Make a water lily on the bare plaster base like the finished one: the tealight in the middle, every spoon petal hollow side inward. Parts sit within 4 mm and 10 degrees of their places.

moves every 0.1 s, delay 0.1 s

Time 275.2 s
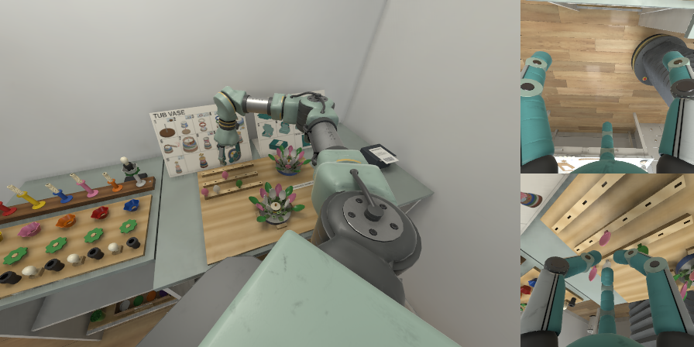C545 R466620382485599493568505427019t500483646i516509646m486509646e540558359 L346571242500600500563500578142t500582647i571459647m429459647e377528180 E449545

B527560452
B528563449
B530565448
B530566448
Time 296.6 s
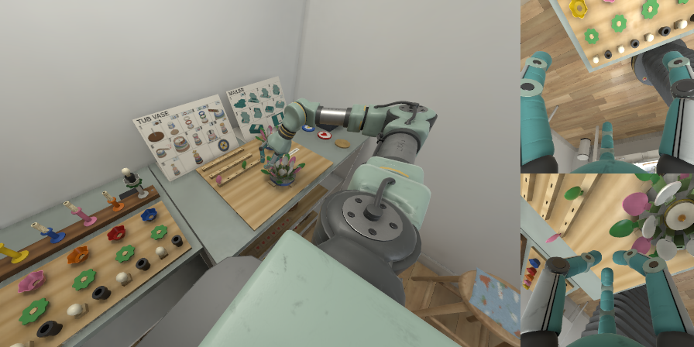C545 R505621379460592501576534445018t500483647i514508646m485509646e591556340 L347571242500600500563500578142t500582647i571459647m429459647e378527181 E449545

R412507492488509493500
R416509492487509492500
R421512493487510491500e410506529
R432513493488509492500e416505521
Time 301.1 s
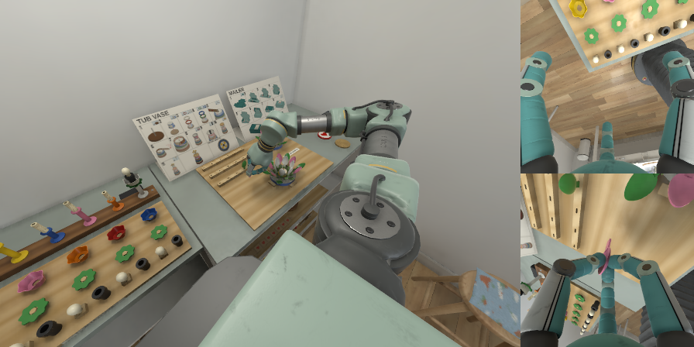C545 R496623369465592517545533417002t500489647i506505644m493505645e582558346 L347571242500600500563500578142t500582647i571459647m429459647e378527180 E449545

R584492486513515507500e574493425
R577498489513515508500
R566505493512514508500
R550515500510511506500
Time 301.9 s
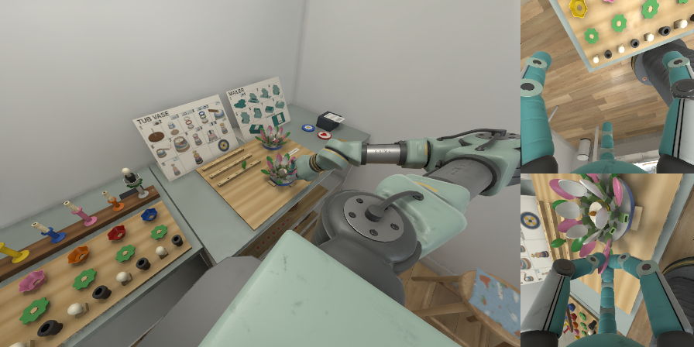C545 R533628369461580546518555419003t500489647i506505645m493505645e615557310 L347571243500600500563500578142t500582647i571459647m429459647e378527181 E449545

hold
R500501500
hold
Rt500515491i495489494m507489493
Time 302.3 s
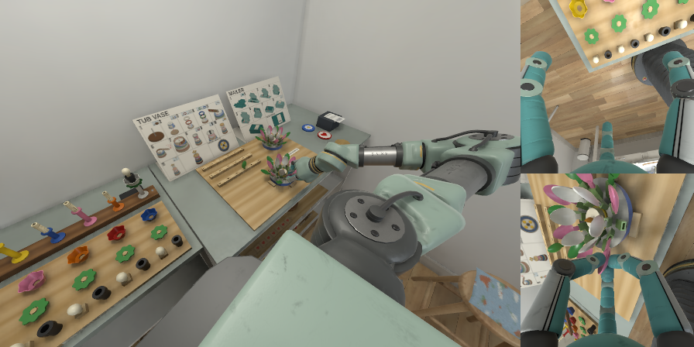C545 R533630371461580546518555419003t500489647i506504645m493505645e614558311 L347571242500600500563500578142t500582647i571459647m429459647e378527181 E449545

hold
hold
Rt500516491i496490495m506489494
R501500500499498500500
R501501501499496500500
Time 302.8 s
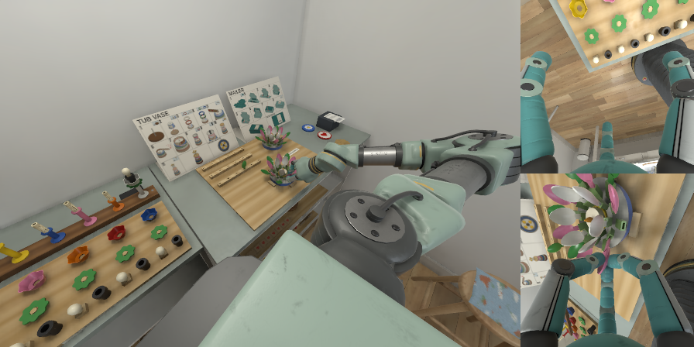C545 R533631371461580546518555419003t500488647i506504644m493504645e614558311 L347571242500600500563500578142t500582647i571459647m429459647e378527181 E449545

R501502502499496500500
R500503502
R499504502
R499504502
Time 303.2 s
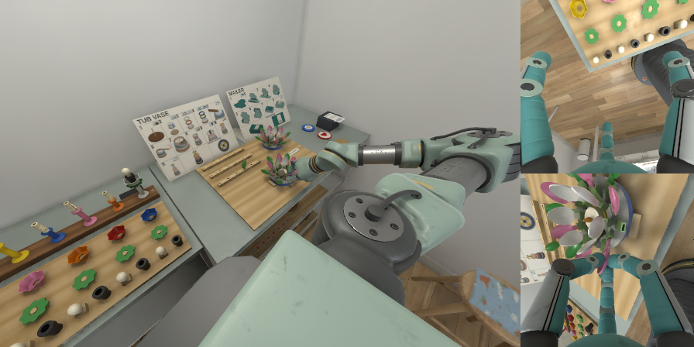C545 R533631371460580544521555419003t500488647i507504644m493504645e614557312 L347571242500600500563500578142t500582647i571459647m429459647e378527181 E449545

R500504502
R500504502
R500504502t500517491i497490496m505489495
R499504503
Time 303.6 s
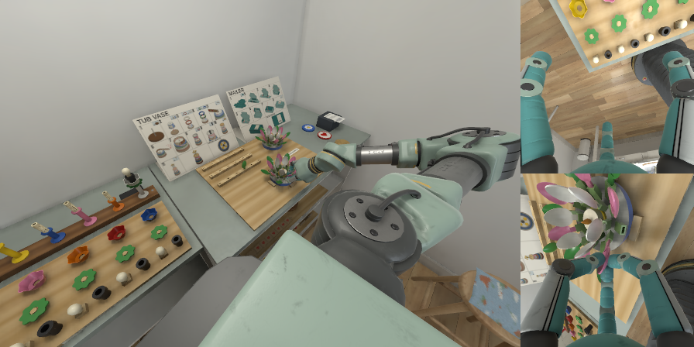C545 R533633372460581543521554419003t500488647i507504644m493504645e613558314 L347571242500600500563500578142t500582647i571459647m429459647e378527181 E449545

R499504503
R500504503
R500502501
hold
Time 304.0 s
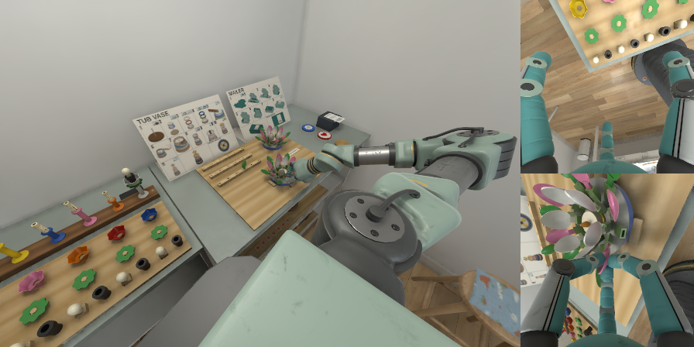C545 R533635374460581544521554419003t500488647i507504645m492504645e612558315 L347571242500600500563500578142t500582647i571459647m429459647e378527181 E449545

R500498499
hold
hold
hold
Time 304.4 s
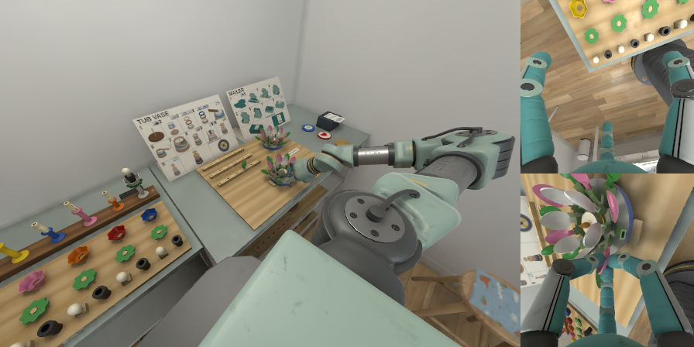C545 R533635374460581544521554419003t500488647i507504645m492504645e612558315 L347571242500600500563500578142t500582647i571459647m429459647e378527181 E449545

hold
R501499499
Rt500515492i497492497m505491495
Rt500506497i499497499m502496498
R500498498t500499500i501500500m499500500
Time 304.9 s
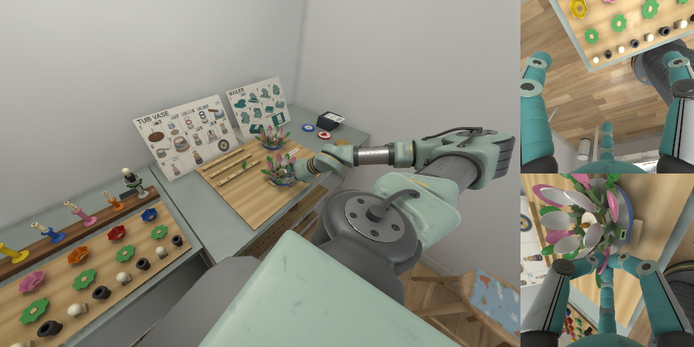C545 R533635374460581544521554419003t500488647i507504645m492504645e612558315 L347571242500600500563500578142t500582647i571459647m429459647e378527181 E449545

Rt500498500i502501500m498501500
R500497498t500497500i503501500m497501500
R501494496t500497499i504502500m496502500
R502489493t500497499
R503481489t500498500i503502501
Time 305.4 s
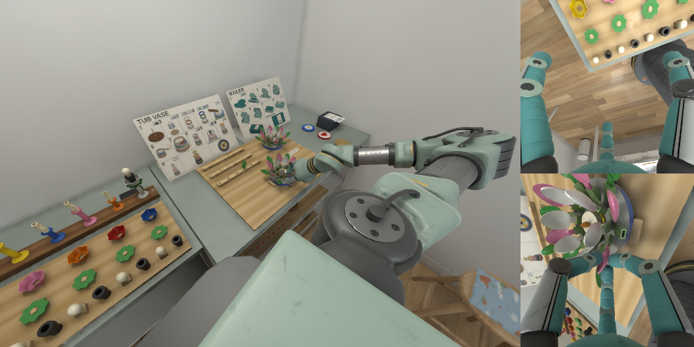C545 R533635373460581544521554419009t500484647i509505645m490506645e612558315 L347571242500600500563500578142t500582647i571459647m429459647e378527181 E449545

R502475486i504502501m497502501
R496473489498498498500
R488476496496495495500i503502501
R476481508492492491500i502501501m498501501
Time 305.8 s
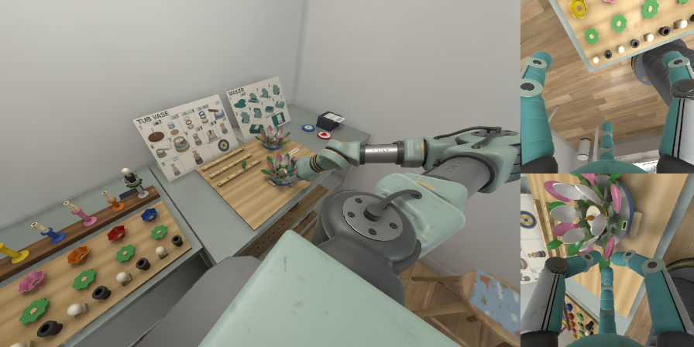C545 R533629370460581543521554419016t500482647i513508646m487508646e614556311 L347571242500600500563500578142t500582647i571459647m429459647e378527181 E449545

R463487518490489489500
R450492529488487488500
R439496537487486487500
R433499542486485488500
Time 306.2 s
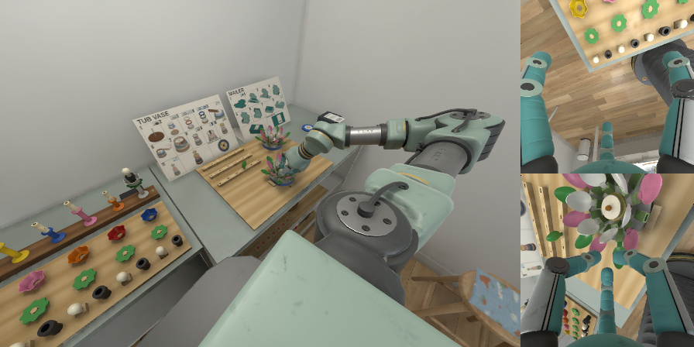C545 R524624374465588531535543417019t500482647i515509646m485508647e605553325 L347571243500600500563500578142t500582647i571459647m429459647e378527181 E449545

R429502544486485488500
R431504543486485489500
R435506540486485489500e402515551
R444507535487486491500
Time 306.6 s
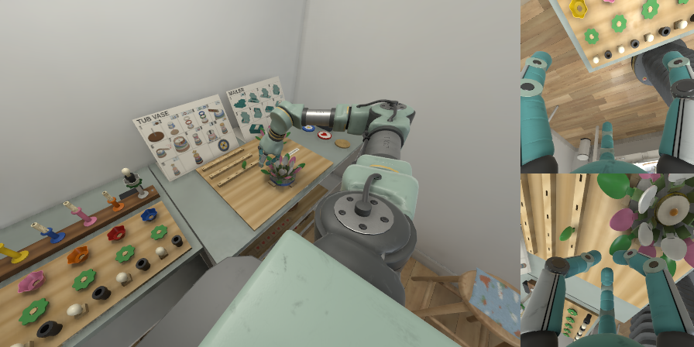C545 R503625388475596511554524419019t500482647i515509646m485509647e580558347 L347571242500600500563500578142t500582647i571459647m429459647e378527180 E449545

R455507529489488492500
R468507520493491495500
R481509512496495497500
R491508506
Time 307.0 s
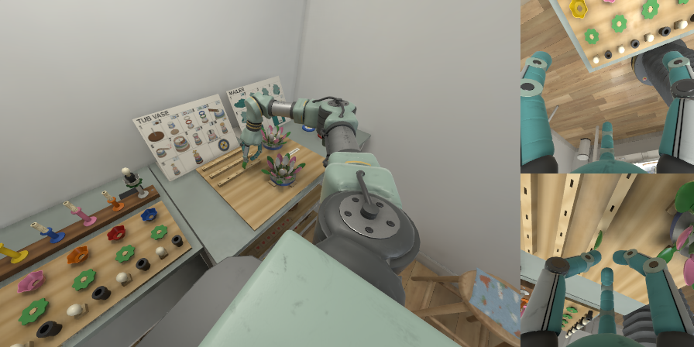C545 R487628397483598495566507425019t500482647i515509646m485508647e553561357 L347571242500600500563500578142t500582647i571459647m429459647e379527180 E449545

R497505502
hold
hold
hold
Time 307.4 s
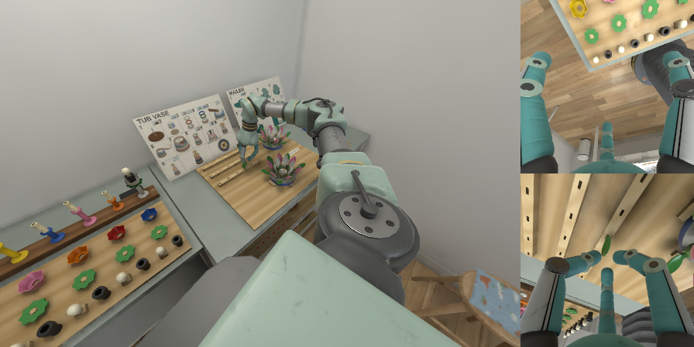C545 R484631399485599493568505427019t500482647i515509646m485508647e548562359 L347571242500600500563500578142t500582647i571459647m429459647e379527180 E449545

hold
R500505499502499501500
R500512500503499502500
R500518500
R500519500t500505500i497498500m504498500
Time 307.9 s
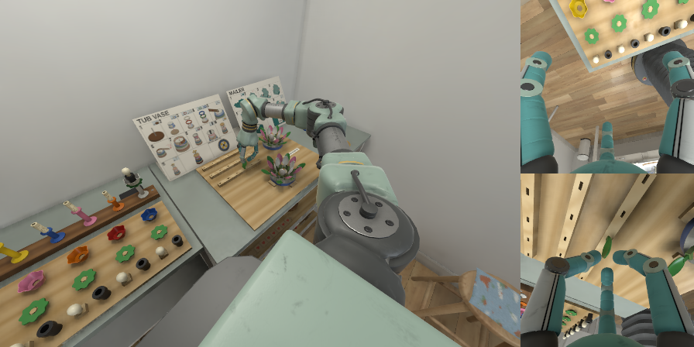C545 R484632399484599494568507427019t500482647i515509646m485508647e548563358 L347571242500600500563500578142t500582647i571459647m429459647e379527180 E449545

R499516500t500506500i496498500
R499511499t500506500i496497500m505498500
R499506499t500506500i496497500m505497500
Rt500506500i496497500m505497500
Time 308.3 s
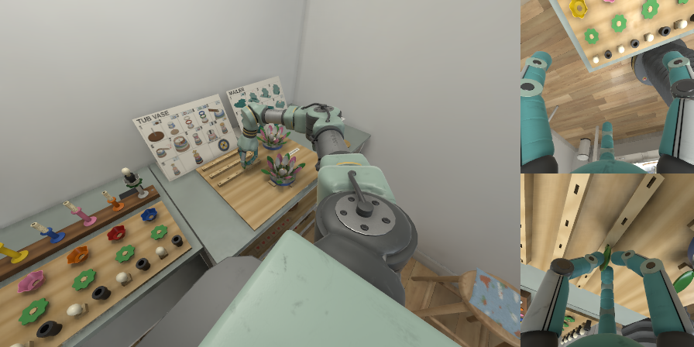C545 R484638400483598495568508427010t500487647i512507647m488507647e548565358 L347571242500600500563500578142t500582647i571459647m429459647e379527180 E449545

Rt500503498i497498498m503498498
Rt500507495i492495494m508494494
Rt500512492i486491490m514491489
R501497499t500514492i486491490m515490489
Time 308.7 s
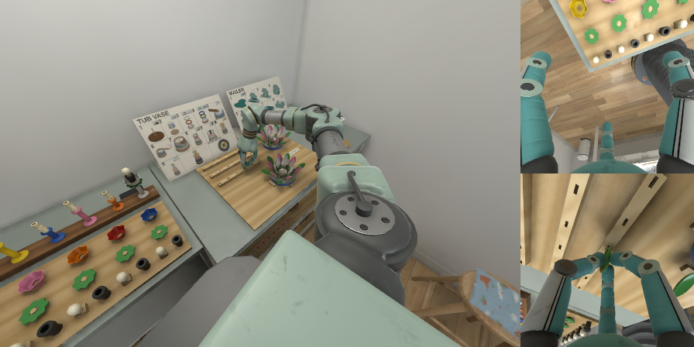C545 R484639400483598495568509427006t500489647i509506646m491506647e548566358 L347571242500600500563500578142t500582647i571459647m429459647e379527180 E449545

R501490498i489491493m513491491
R502482497m512490492
R506469495501500501500i491491494
R512459492503500503500m511490492
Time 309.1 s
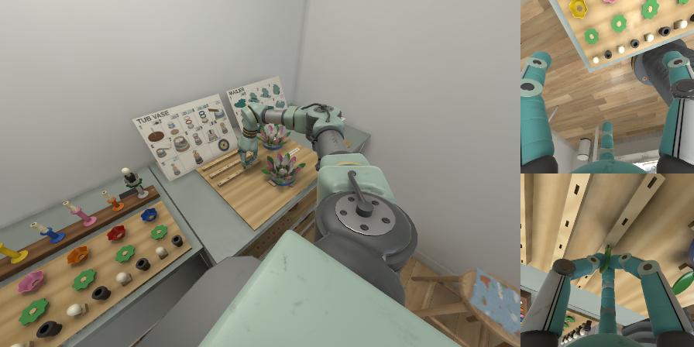C545 R484637400483598495568508427003t500490646i506506644m493506645e548565358 L347571242500600500563500578142t500582647i571459647m429459647e379527180 E449545

R524450486507500507500
R537447479512501511500
R551450471516502514500i491490493m511489492
R562455466518502516500
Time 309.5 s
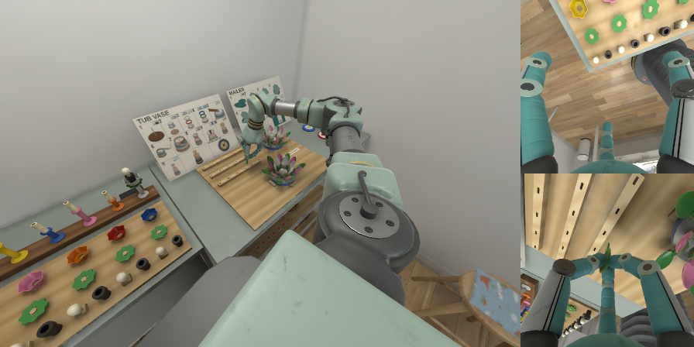C545 R490624397477597502567517428003t500490646i507506645m493506645e562560355 L348571242500600500563500578142t500582647i571459647m429459647e379527180 E449545

R570467462519502516500
R574478459518502516500i492489494e594487426
R575491458518502515500e586490415
R575503458517502515500e576497407
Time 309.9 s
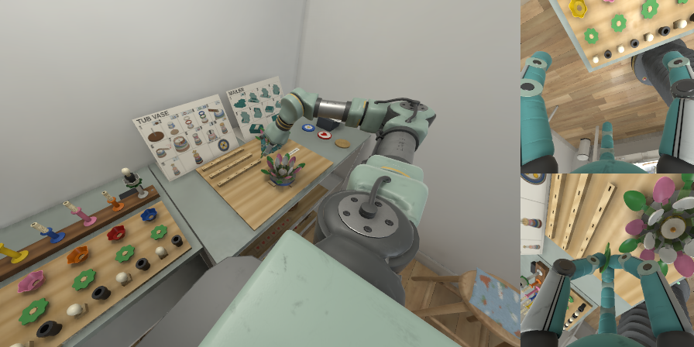C545 R510612387461589522560543433003t500489646i507505645m493506645e593555337 L347571242500600500563500578142t500582647i571459647m429459647e378527180 E449545

R574517459517502515500e565505402
R571528461518502516500e551516401 Le500501502
R562537466518502516500m510489492e537525410
R552543472518502515500e523531426
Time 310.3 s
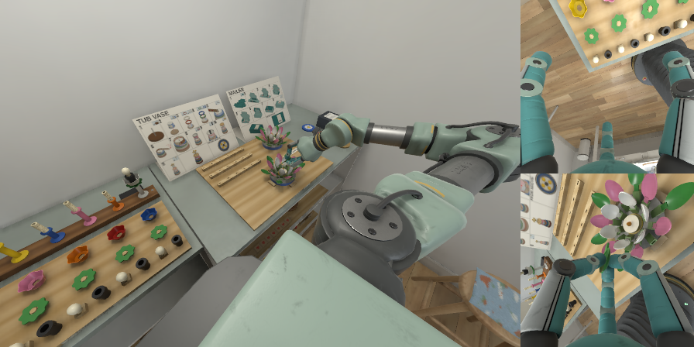C545 R533615376448576539550564442003t500489646i507505645m493505645e616555307 L347571242500600500563500578142t500582647i571459647m429459647e378527181 E449545

R538545482514502512500e512533449
R525543491510502508500i493489494
R511534499506501504500
R502523504
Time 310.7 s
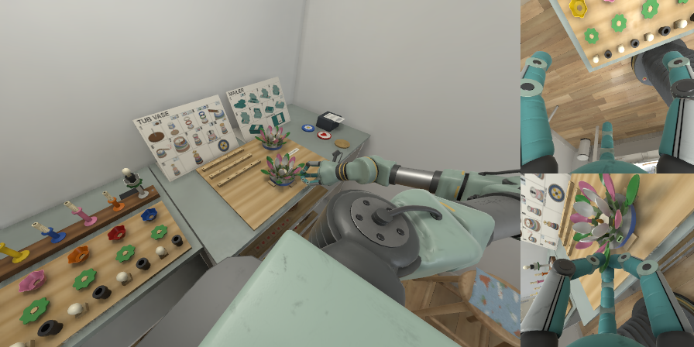C545 R547629369439560552538580453003t500489646i507505645m492505645e622566287 L347571243500600500563500578142t500582647i571459647m429459647e378528181 E449545

R498512505
R499505503i494489494m509489493
hold
R501499499
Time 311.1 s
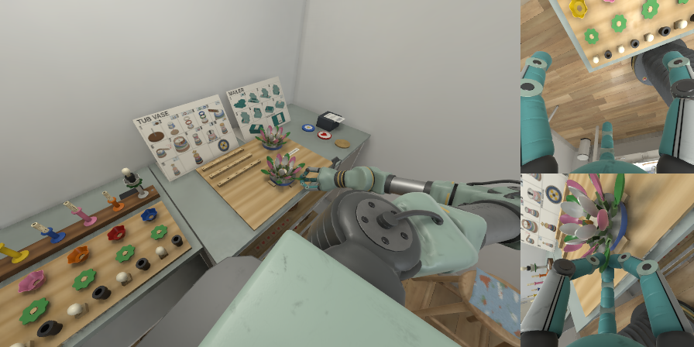C545 R547635370438557553537581455003t500489646i507505645m492505645e621571287 L347571243500600500563500578142t500582647i571459647m429459647e378527181 E449545

hold
hold
hold
R500499500t500515492i495489495m508489493
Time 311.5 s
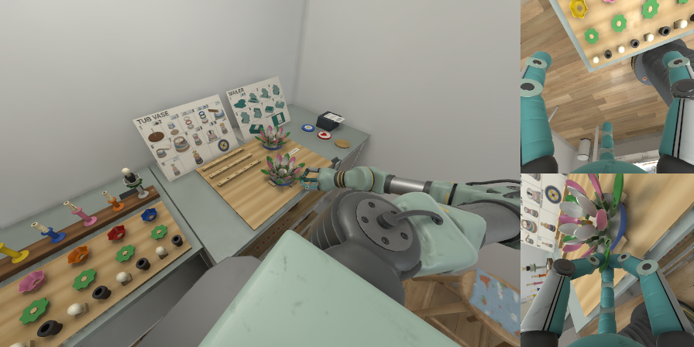C545 R547635371438558553537581455003t500489647i507505645m492505645e621571288 L347571242500600500563500578142t500582647i571459647m429459647e378527181 E449545

R499500500500501500500
R498502501
R497502502
R497503503
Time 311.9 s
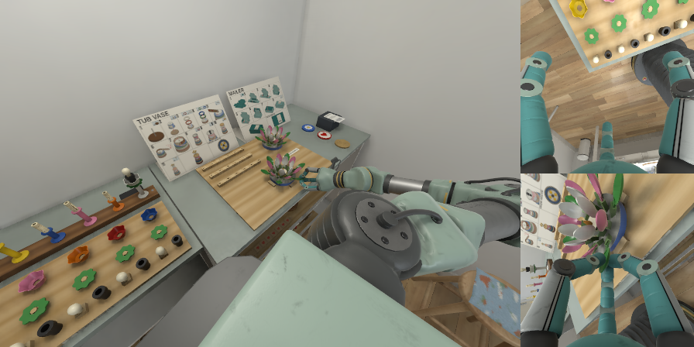C545 R547636371439558554537581455003t500489647i507504645m492505645e621570289 L347571242500600500563500578142t500582647i571459647m429459647e378527181 E449545

R497503503
R497503502
R497502502
R497502503
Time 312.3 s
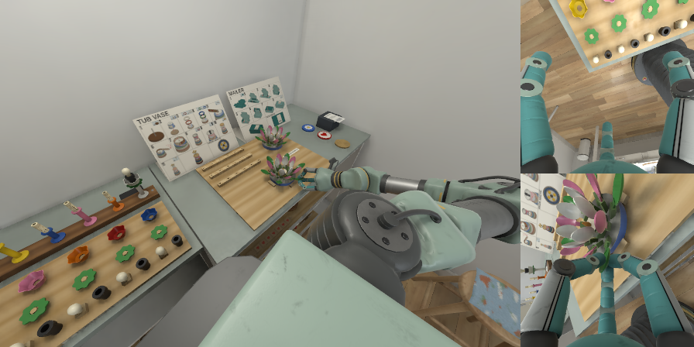C545 R546637372439558554536581455003t500489647i507504645m492505645e621571290 L347571242500600500563500578142t500582647i571459647m429459647e378527181 E449545

R497502503
R497503503t500516491i496489495m507488493
R497503503
R498502502
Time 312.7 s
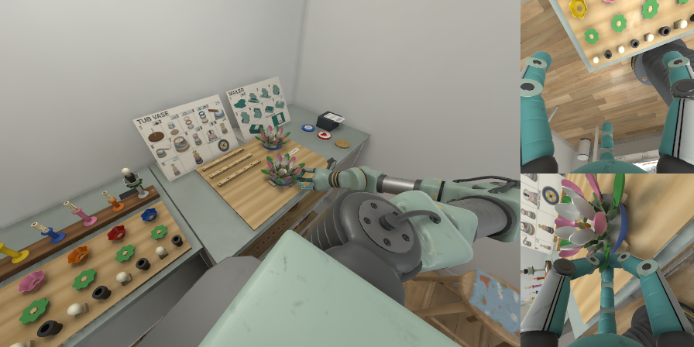C545 R544638373439558554536581455003t500489647i507504645m492505645e620572292 L347571242500600500563500578142t500582647i571459647m429459647e378527181 E449545

R499501501
hold
hold
hold
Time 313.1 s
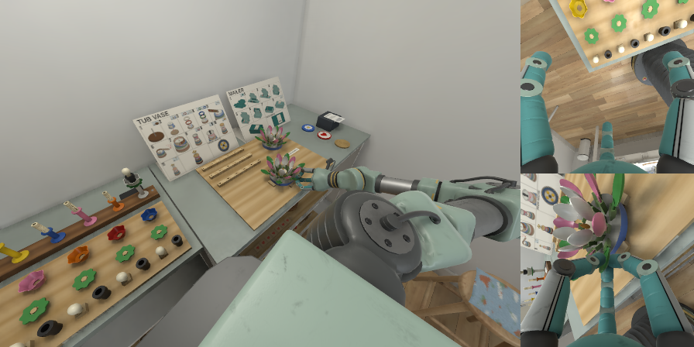C545 R544639374439558554536581455003t500489647i507504645m492505645e620573293 L347571243500600500563500578142t500582647i571459647m429459647e378527181 E449545

R501499500t500512493i496494497m506493495
R501498499t500504498i499497499m502497499
Rt500499500i501500500m499500500
R502497498t500498500i502501500m498501500
R505494495t500497500i503501500m497501500
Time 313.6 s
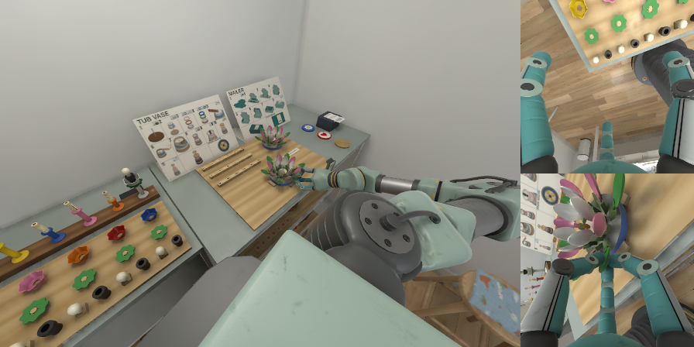C545 R544639374439558554536581455005t500487647i508505645m491505646e620573293 L347571243500600500563500578142t500582647i571459647m429459647e378527181 E449545

R508489491t500497500i504502500m496502500
R514481485499500499500t500497500
R518471480498500498500i503502501m497502501
R519457479494500494500i503502501m497501501e508455482
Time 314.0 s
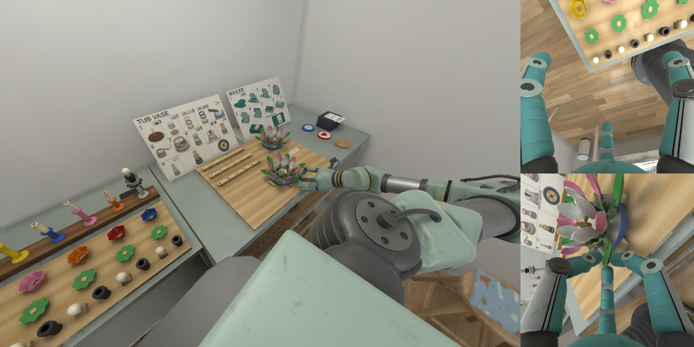C545 R547636371439558554537581454013t500483647i511507645m488507646e621570290 L347571242500600500563500578142t500582647i571459647m429459647e378527181 E449545

R517446480491500490500t500497500i505503502m495503501e505442487 Le500501501
R514441484488500486500t500490500i511506501m490506501e501436495
R511444486488500486500m491505500e497439499
R508454489491500489500
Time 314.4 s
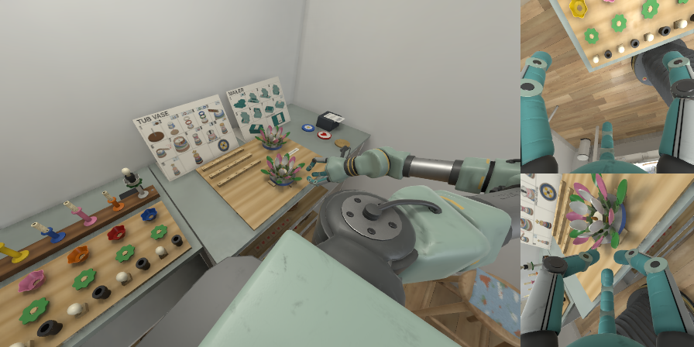C545 R552620365446570547545571446027t500477647i518511647m481511647e623554285 L347571243500600500563500578142t500582647i571459647m429459647e378527181 E449545

R506466492494500493500
R504479495
hold
hold
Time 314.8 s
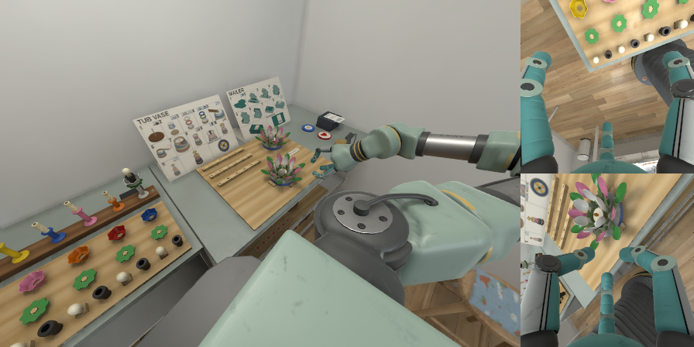C545 R555610363453577542551563442037t500473647i523514647m477513646e622541284 L347571242500600500563500578142t500582647i571459647m429459647e378528181 E449545

hold
hold
hold
hold
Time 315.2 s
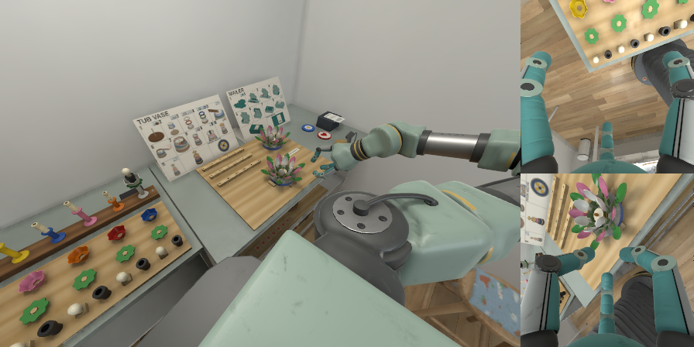C545 R555609363452577542551563442037t500473647i523514647m477513646e622540284 L347571242500600500563500578142t500582647i571459647m429459647e378528181 E449545

hold
hold
hold
hold
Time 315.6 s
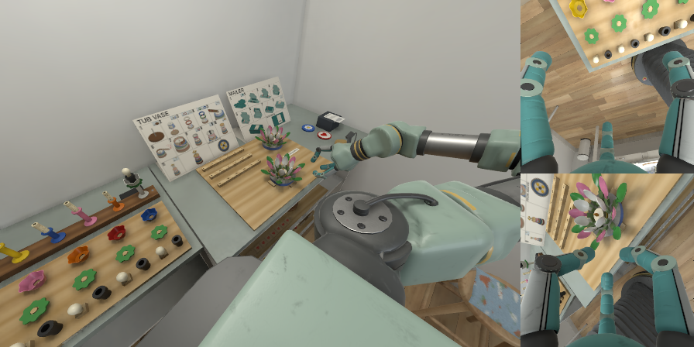C545 R555609363452577542551563442037t500473647i523514647m477513646e622540284 L347571243500600500563500578142t500582647i571459647m429459647e378528181 E449545

done
